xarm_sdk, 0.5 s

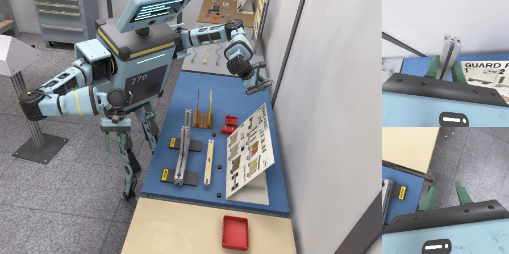R 407 -386 229, 33 -34 -88, -36 -91 21, 48. L 590 336 347, 33 72 -61, 49 -69 -53, 30. Base. Camera 1202 -784 1043, -54 56 -63, 68 73 6
right.set_servo_cartesian([406.9, -386.1, 228.7, 166.6, -25.0, -16.1])
right.set_gripper_position(368)
left.set_servo_cartesian([589.7, 335.9, 347.1, -139.0, -35.5, 9.0])
left.set_gripper_position(229)
base.move(0.0, 0.0, 0.0)

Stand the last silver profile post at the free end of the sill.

right.set_servo_cartesian([407.0, -386.2, 228.9, 166.7, -25.1, -16.2])
left.set_servo_cartesian([648.6, 213.0, 351.5, -155.2, -66.9, 34.4])
left.set_gripper_position(0)
base.move(0.1, 0.1, 0.0)
